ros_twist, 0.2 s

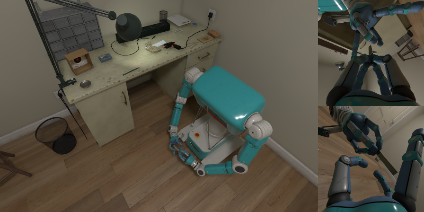R 408 -44 230, 49 87 5, 86 -49 12, 22, tips 0 -18 111, 96 0 109, 0 18 111, -96 0 109. L 404 -10 259, 27 -95 15, 11 -13 -99, 3, tips 0 8 122, 5 0 122, 0 -9 123, -5 0 123. Camera 881 372 1540, -37 -52 -77, -82 57 1

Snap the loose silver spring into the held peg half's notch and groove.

right_twist: {linear: {x: 0.006, y: 0.015, z: 0.050}, angular: {x: 0.07, y: 0.08, z: 0.10}}
right_gripper: {position: 0.022}
right_thumb: {thumb_x: 0.000, thumb_y: 0.000, thumb_z: 0.000}
right_index: {index_x: 0.000, index_y: 0.000, index_z: 0.000}
right_middle: {middle_x: 0.000, middle_y: 0.000, middle_z: 0.000}
right_ring: {ring_x: 0.000, ring_y: 0.000, ring_z: 0.000}
left_twist: {linear: {x: 0.010, y: 0.021, z: 0.057}, angular: {x: -0.01, y: 0.09, z: 0.01}}
left_gripper: {position: 0.000}
left_thumb: {thumb_x: 0.000, thumb_y: 0.000, thumb_z: 0.000}
left_index: {index_x: 0.000, index_y: 0.000, index_z: 0.000}
left_middle: {middle_x: 0.000, middle_y: 0.000, middle_z: 0.000}
left_ring: {ring_x: 0.000, ring_y: 0.000, ring_z: 0.000}
